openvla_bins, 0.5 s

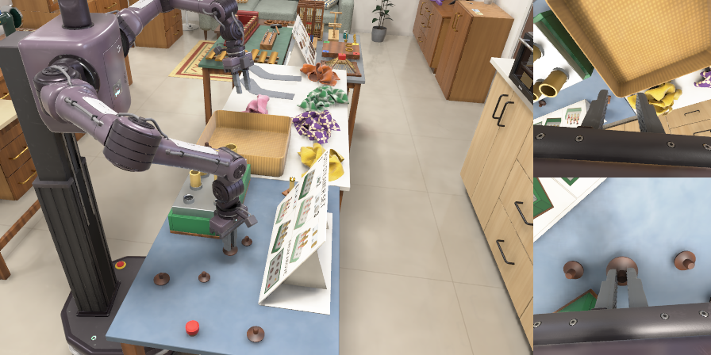R -106 195 1220, -3 81 58, -62 44 -65, 12. L -85 -329 1545, 17 89 42, 65 -43 63, 36. Base. Camera 937, 3 -81 -58

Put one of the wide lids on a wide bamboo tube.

140 45 129 128 128 128 18 128 128 128 128 128 128 84 128 128 128
